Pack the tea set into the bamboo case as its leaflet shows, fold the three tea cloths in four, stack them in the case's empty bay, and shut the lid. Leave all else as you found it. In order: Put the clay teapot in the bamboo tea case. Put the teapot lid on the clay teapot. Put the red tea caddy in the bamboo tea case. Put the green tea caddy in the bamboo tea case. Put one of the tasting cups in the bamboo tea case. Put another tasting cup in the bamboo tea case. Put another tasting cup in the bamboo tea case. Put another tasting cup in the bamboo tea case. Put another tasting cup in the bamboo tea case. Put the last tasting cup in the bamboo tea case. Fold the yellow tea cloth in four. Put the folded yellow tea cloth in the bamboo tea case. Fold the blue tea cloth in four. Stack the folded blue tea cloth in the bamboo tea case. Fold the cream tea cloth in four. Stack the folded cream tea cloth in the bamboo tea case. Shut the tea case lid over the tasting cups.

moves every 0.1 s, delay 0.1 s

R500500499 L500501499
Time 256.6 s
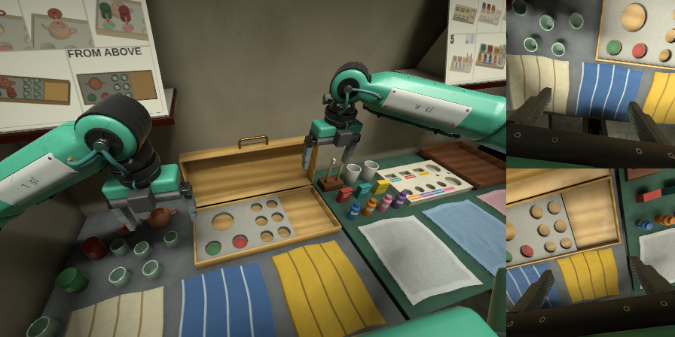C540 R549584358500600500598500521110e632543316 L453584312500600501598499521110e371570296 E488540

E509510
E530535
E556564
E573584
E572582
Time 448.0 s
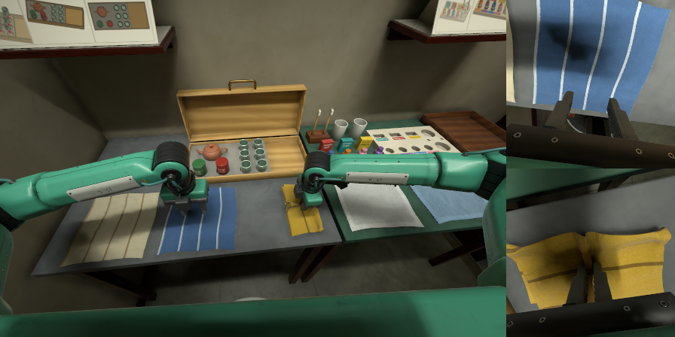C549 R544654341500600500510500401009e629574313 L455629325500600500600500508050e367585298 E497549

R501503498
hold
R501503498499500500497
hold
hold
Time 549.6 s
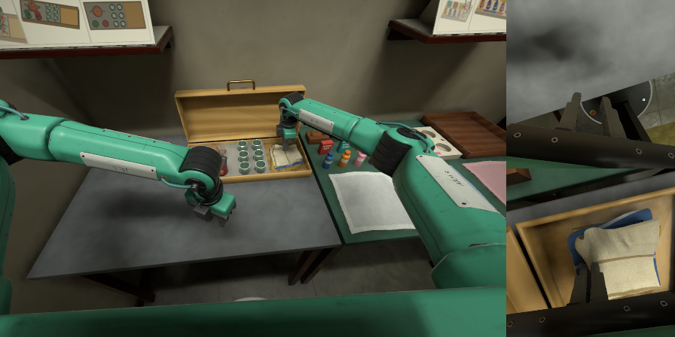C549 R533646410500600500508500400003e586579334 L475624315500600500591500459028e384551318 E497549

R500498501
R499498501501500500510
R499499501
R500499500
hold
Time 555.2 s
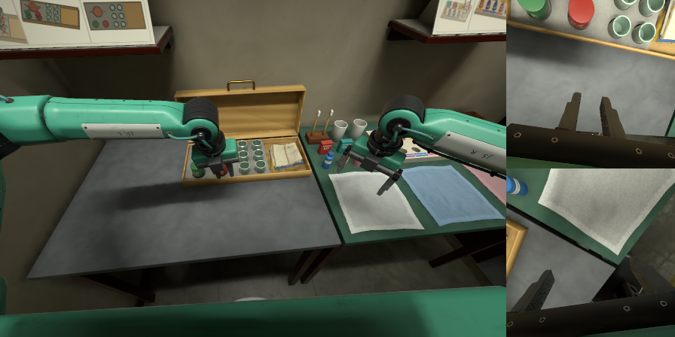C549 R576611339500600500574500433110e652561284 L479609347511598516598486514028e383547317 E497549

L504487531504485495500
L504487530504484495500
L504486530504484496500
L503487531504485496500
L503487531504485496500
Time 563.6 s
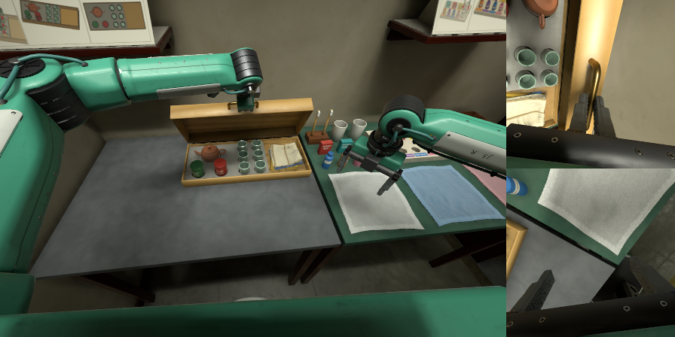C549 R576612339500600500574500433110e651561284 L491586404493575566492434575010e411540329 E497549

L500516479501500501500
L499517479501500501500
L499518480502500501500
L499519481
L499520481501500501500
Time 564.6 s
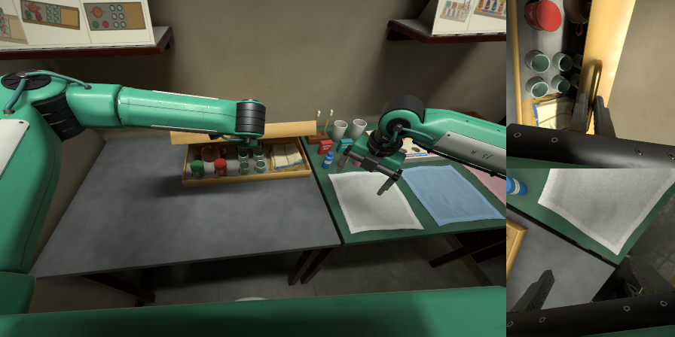C549 R576612339500600500574500433110e651561285 L493601383493570571492429570010e407546329 E497549

L498524487502500501500
L498524488502500501500
L498524489502500501500e506509502
L498525490502499501500e505511502
Re500498500 L498525491502499501500e506513502
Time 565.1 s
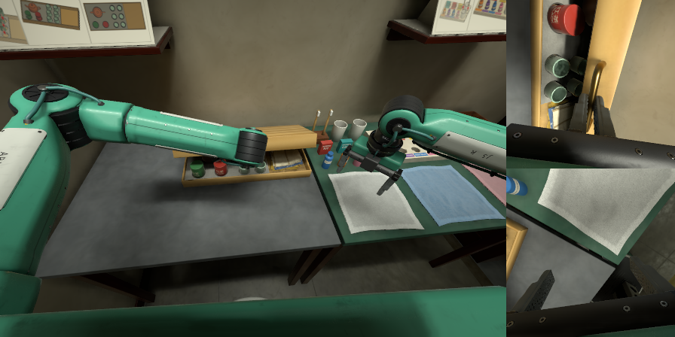C549 R576612339500600500574500433110e651561285 L494612375493568573492426567010e409551329 E497549

L498525492502500502500
L497520495
L497516497501500501500
L497509500
hold
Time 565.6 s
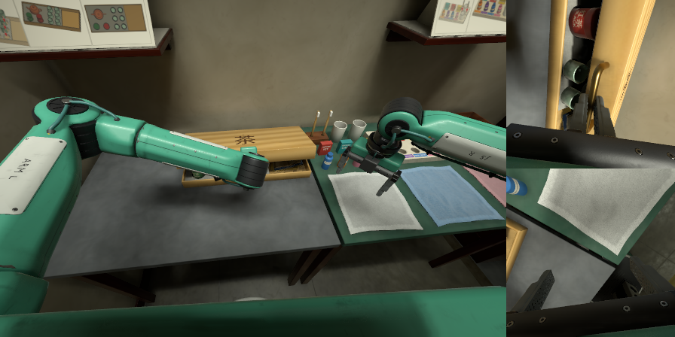C549 R576613339500600500574500433110e651562285 L495623370492565575492424565010e411558330 E497549

hold
hold
L497504502
L498508500501499501500
L498513497
L499516495502500501500
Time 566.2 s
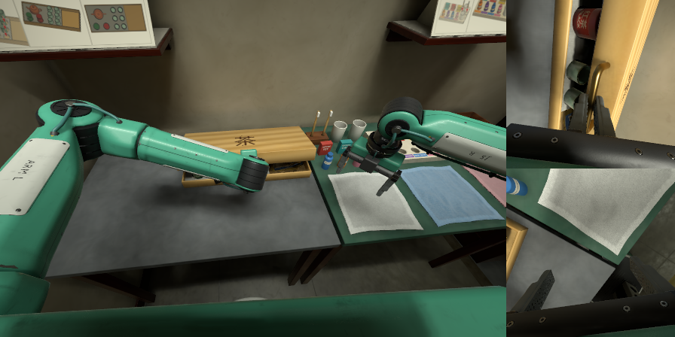C549 R576612339500600500574500433110e651562285 L495625369492565576492424565010e411560330 E497549

L499516495
L499514496501500501500
L499514497501500501500
L499513497
L499511498501500501500
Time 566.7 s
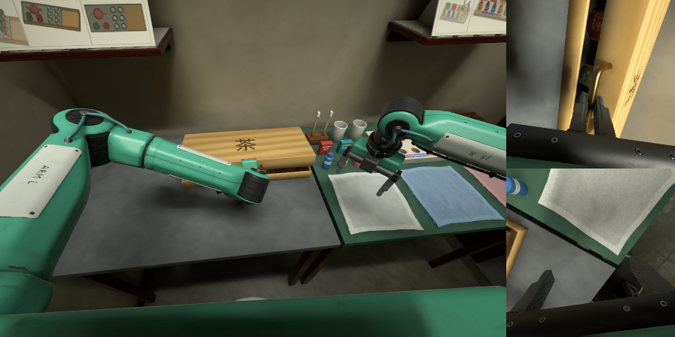C549 R576612339500600500574500433110e651562284 L495632367492563577492423563010e413565330 E497549

L499510498
L499509499501500501500
L499508499
L499506499501500501500
L499505499
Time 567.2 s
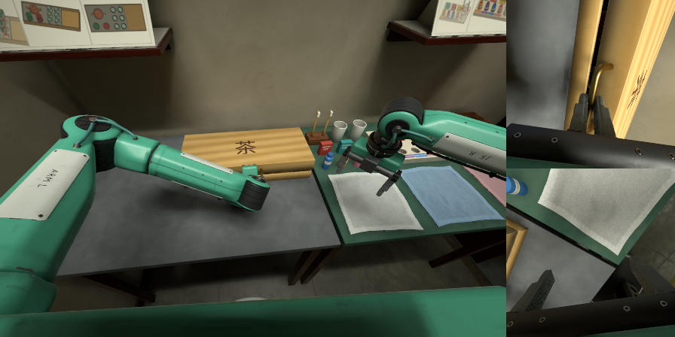C549 R576612339500600500574500433110e651562284 L495637366492562578493421561010e414568330 E497549

hold
hold
L499501500
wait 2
L499501500
L499502500
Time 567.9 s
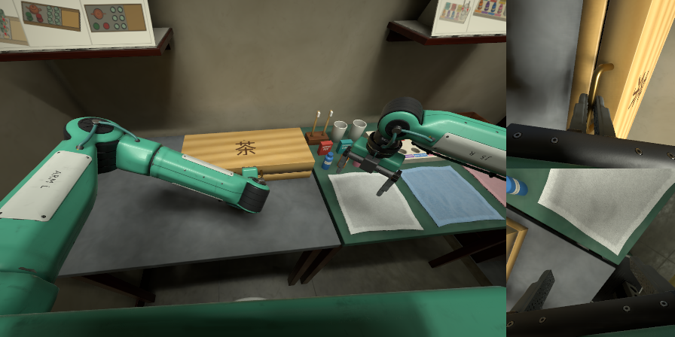C549 R576612339500600500574500433110e651562284 L495638366492562578493421561010e415569330 E497549

L499504499
L499504499
L499504499
L499504499
hold
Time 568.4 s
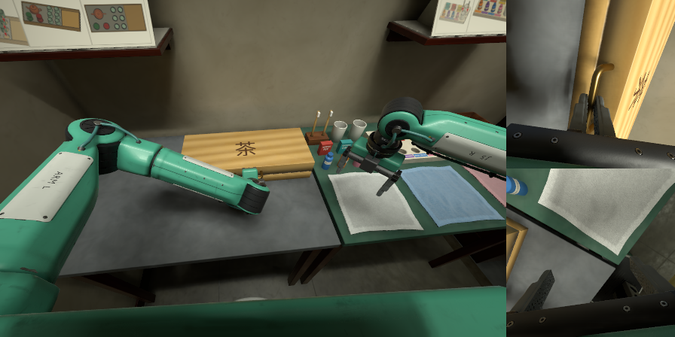C549 R576612339500600500574500433110e651562284 L495639366492561579493421561010e415570330 E497549

hold
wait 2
L499503499499500501510
L499502499499500501506
L500501499499500501512
L500499499500500500500
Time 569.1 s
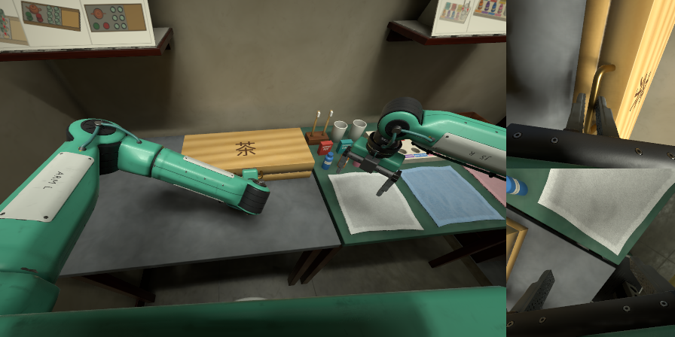C549 R576613339500600500574500433110e651562284 L495640366491562578493421561016e415570330 E497549

L500499499500500500509
L499499499
L500497496
L501493490
L501489485
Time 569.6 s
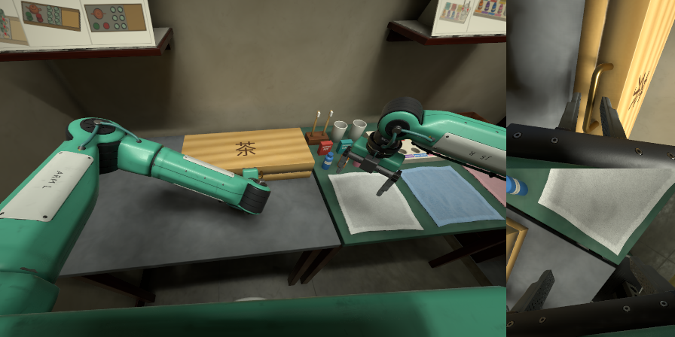C549 R576612339500600500574500433110e651562284 L495639365491562578493421561028e415570330 E497549

L501487482
L500485480499500500515
L498481477498500499500e496487501
L495478473496500499531
L494476470494500500500
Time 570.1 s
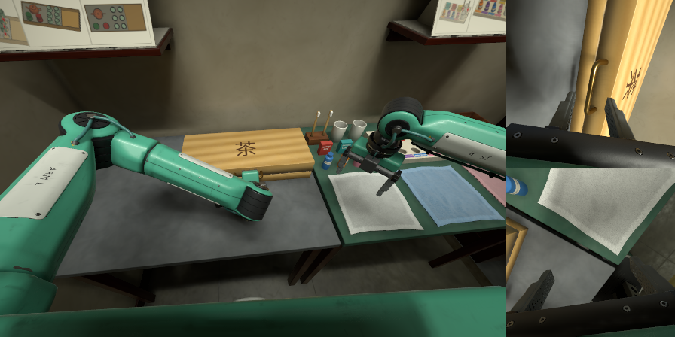C549 R576612339500600500574500433110e651562284 L496631356491563577493422563043e415566330 E497549

L493475469493500500519
L493475470493500500500e493485499
L493476469493499499518e495479500
L493475469493499499500
Re499500501 L494478472494500500509e497480499
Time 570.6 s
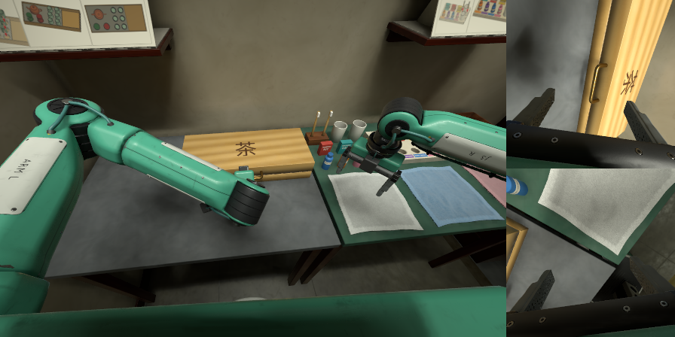C549 R576613339500600500574500433110e652562284 L493618339492573568492431572101e411558330 E497549

L495483479495500500500e501476499
L497489487e501476500
Le501487500
hold
L499501499
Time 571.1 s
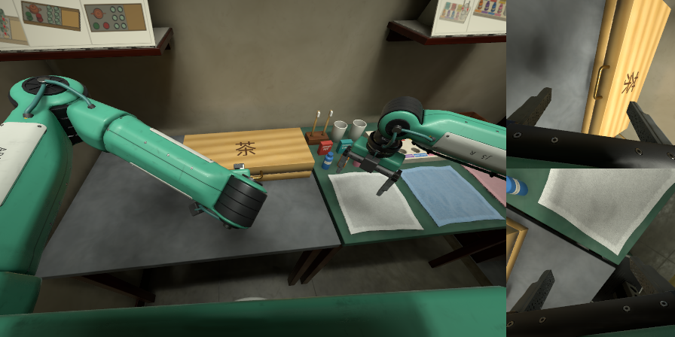C549 R576612339500600500574500433110e651561284 L491610332493576564492435576110e411548330 E497549

L499501499
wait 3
L500501500
hold
L499501499
hold
hold
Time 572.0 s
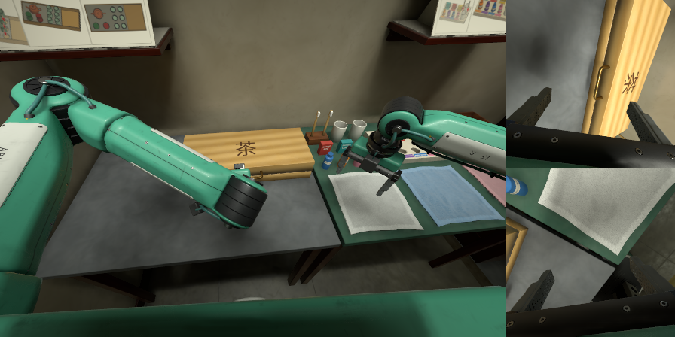C549 R576612339500600500574500433110e651561284 L491611332493576564492435576110e411548330 E497549

hold
hold
hold
hold
hold
